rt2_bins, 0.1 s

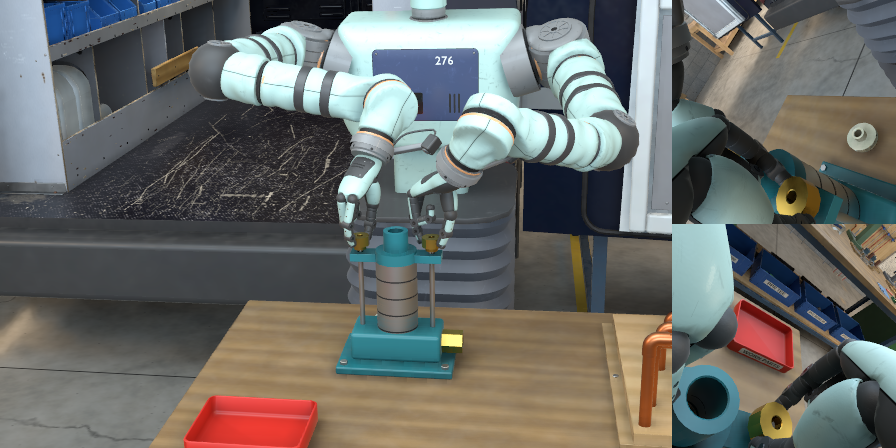R 505 -54 194, 0 0 -100, 89 -46 0, 13, tips 13 22 104, 13 56 105, 5 38 53. L 505 51 194, 1 0 -100, 46 89 0, 12, tips 11 -23 104, 12 -57 105, 6 -38 52. Base. Camera 1831 192 673, -93 -19 -32, -19 98 -4

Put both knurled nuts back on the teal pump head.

0 128 128 128 128 128 148 214 128 125 128 128 131 128 128 128 128 128 128 128 129 128 148 216 128 130 128 128 125 128 128 128 128 128 128 128
